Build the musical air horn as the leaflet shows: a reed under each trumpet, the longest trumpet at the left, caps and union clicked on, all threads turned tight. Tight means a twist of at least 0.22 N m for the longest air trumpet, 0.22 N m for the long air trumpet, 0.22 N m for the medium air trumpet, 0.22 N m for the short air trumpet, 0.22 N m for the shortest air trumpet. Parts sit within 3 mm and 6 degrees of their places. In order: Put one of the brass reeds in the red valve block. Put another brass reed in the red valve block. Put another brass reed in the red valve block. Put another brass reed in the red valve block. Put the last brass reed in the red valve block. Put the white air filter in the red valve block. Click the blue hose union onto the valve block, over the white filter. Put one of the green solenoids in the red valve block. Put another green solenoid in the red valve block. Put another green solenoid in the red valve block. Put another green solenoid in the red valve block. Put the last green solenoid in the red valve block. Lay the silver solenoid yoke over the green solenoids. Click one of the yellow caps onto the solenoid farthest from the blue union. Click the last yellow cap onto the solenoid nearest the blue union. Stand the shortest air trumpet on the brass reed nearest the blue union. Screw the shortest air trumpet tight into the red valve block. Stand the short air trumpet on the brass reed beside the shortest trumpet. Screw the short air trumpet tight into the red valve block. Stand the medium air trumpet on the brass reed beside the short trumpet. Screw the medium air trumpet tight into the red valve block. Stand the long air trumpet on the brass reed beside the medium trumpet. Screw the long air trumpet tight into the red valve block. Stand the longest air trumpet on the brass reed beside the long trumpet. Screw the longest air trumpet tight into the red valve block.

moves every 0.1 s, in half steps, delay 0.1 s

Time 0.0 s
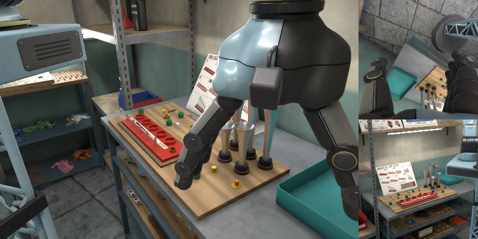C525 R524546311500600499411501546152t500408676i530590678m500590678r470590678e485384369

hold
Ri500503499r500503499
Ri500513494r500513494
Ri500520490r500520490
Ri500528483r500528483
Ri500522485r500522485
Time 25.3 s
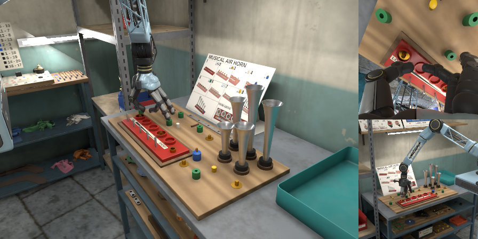C525 R468607513497600501594503467018t500478658i530615665m500520660r470614665e459448442

R588492446500490498500i500509493r500509493e551494452
R590496443500490498500i500504496r500506495
R590498443500490498500i500505496r500503497
R588502446500490500500i500504496
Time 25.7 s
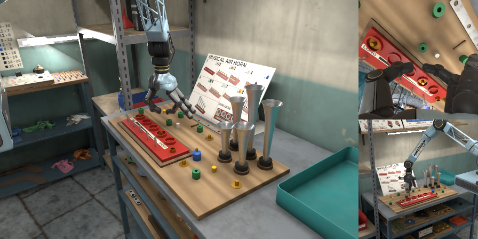C525 R485606503498600501596502473019t500478658i530621660m500520660r470623658e467447434

R588504446498490500500
R590506445500490498500i500502498r500501499
R588508446500490498500e547516453
R586512446500490498500e547520451
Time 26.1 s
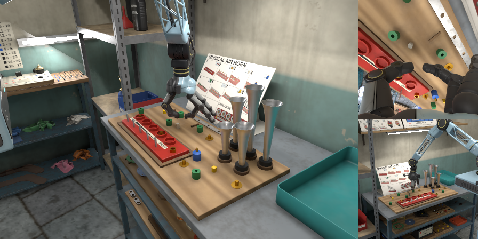C525 R506607490499600500598501482019t500478658i530625656m500520660r470624657e479449421

R588518446500492498500e545524455
R584524448500492498500e541526459
R575528454500492498500e538530465
R552532468
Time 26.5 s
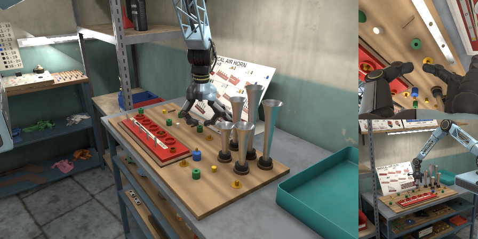C525 R524612479499600500599501488019t500478658i530625656m500520660r470624657e489455412

R531530482
R511518491
hold
hold
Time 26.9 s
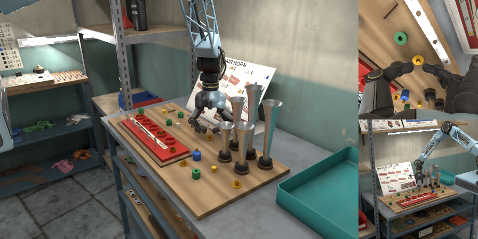C525 R528616476500600500599500488019t500478658i530625656m500520660r470624657e491459411

hold
R502512500500498500500t500502500m500498500
R502524500t500505500m500495500
R502524500t500505500
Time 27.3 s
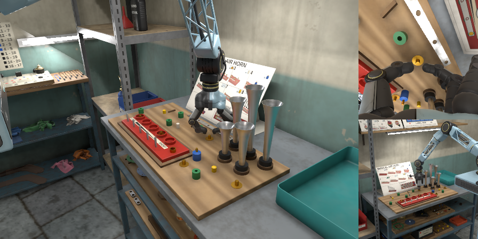C525 R528619476500600500599500489016t500479658i530625656m500518660r470624657e492461412

R500514500t500504500m500495500
R500504500502500498500t500504500m500495500
Rm500495500
Rt500504500m500495500
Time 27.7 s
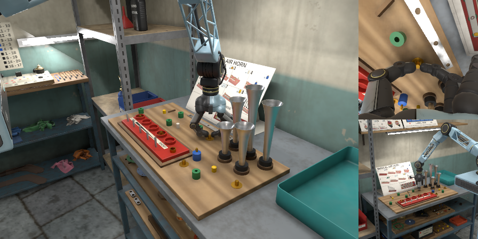C525 R528621476500600500599500489007t500483658i530625656m500513660r470624657e492462412

Rt500500499i500499501m500498499r500500501
Rt500502498i500495504m500496497r500497503
Ri500493506r500494505
Rt500503498i500493506m500495497r500493506
R500498500t500504498i500492506m500494497r500492506
